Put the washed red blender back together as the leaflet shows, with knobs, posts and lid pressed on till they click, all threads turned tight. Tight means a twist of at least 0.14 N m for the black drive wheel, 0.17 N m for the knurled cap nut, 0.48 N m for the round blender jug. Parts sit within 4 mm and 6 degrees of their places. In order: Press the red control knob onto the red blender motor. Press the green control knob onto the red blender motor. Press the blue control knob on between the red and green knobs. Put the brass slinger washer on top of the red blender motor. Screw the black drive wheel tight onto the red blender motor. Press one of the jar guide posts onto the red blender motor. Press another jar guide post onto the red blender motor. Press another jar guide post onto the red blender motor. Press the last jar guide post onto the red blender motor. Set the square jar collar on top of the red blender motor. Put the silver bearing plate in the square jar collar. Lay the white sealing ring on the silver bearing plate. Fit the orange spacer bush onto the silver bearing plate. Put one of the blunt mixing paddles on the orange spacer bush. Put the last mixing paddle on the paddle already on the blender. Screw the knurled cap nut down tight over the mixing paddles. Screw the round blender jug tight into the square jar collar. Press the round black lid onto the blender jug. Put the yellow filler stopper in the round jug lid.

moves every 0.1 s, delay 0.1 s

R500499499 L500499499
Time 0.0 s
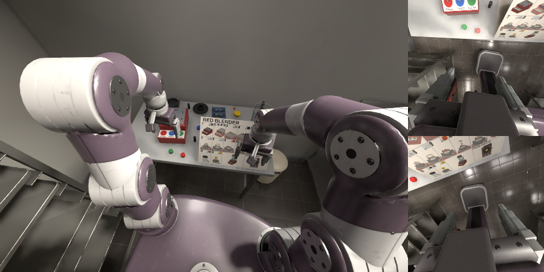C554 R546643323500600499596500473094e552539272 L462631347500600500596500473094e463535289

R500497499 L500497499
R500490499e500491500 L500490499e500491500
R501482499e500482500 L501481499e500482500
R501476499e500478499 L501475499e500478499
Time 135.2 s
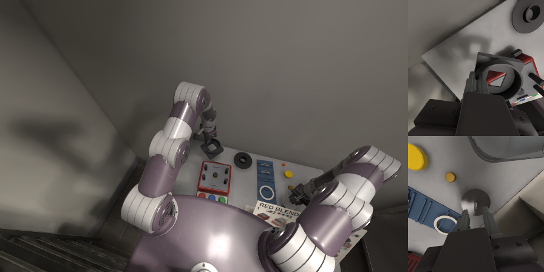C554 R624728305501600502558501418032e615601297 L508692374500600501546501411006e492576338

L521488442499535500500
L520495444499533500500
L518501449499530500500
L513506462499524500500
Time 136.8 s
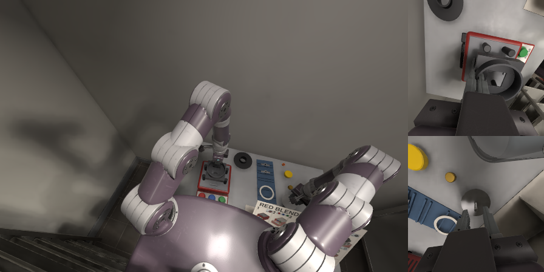C554 R624728306501600502558501418032e615601297 L518695345500600500482500402006e504571327

L499504499
L499505499
L499505499
L499504499
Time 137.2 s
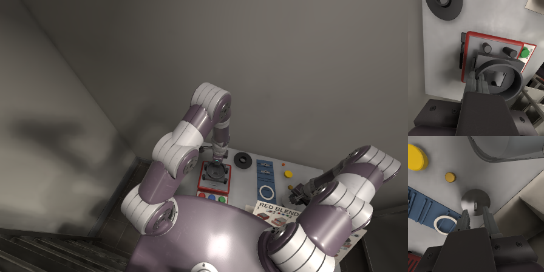C554 R624728306501600502558501418032e615601297 L518697345500600500483500402006e505573328

L499504499
L499504499
L499505500
L499505500
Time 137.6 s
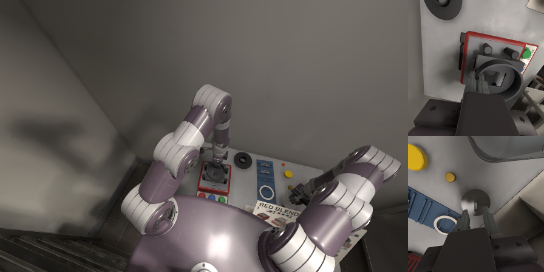C554 R624728306501600502558501418032e615601297 L518700345500600500482500402006e505575329

L498505499
L498504499
L499504499
L499504499
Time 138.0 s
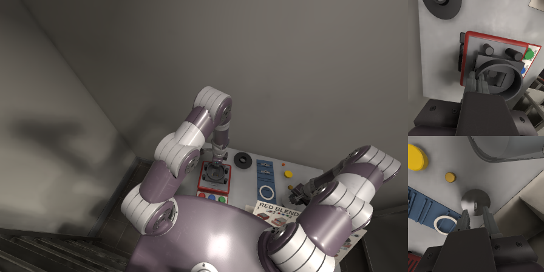C554 R624728306501600502558501418032e615601297 L518702345500600500483500402006e506578330

L499505499
L498505499
L498504499
L499504499
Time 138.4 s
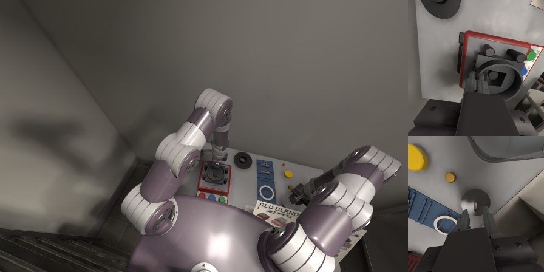C554 R624728306501600502558501418032e615601297 L518705345500600500482500402006e507580331

L499505499
L499505499
L499504499
L499504499
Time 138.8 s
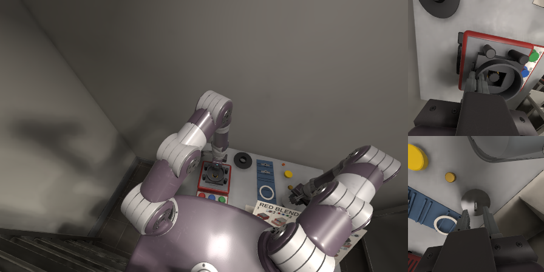C554 R624728306501600502558501418032e615601297 L518707345500600500483500402006e507582331

L499504500
L499505500
L499499499
hold
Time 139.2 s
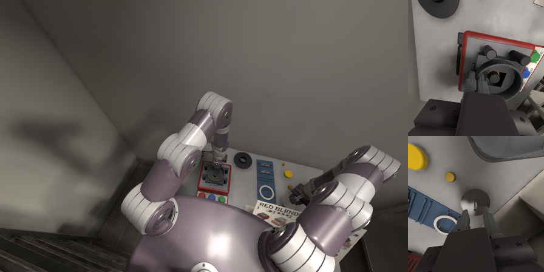C554 R624728306501600502558501418032e615602298 L518708346500600500483500402006e508583332

hold
hold
L498499499
hold
